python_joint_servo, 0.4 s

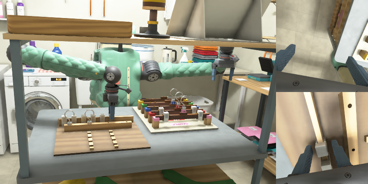R joints 115 45 -109 118 105 -81 -21, 664 -150 53, 0 0 -100, 100 0 0, 41. L joints 145 88 -116 119 106 -114 34, 516 565 208, 0 0 -100, 0 -100 0, 110. Torso joints 483. Base. Camera 1830 -344 500, -93 26 -26, 26 97 5
right.servo_j([2.005, 0.790, -1.904, 2.061, 1.825, -1.409, -0.369])
right.gripper.move(0.041)
left.servo_j([2.531, 1.538, -2.024, 2.071, 1.850, -1.994, 0.586])
left.gripper.move(0.110)
torso.move(0.483)
base.move(0.000, 0.000, 0.000)

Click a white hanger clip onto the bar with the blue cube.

right.servo_j([2.004, 0.789, -1.901, 2.061, 1.826, -1.413, -0.383])
right.gripper.move(0.001)
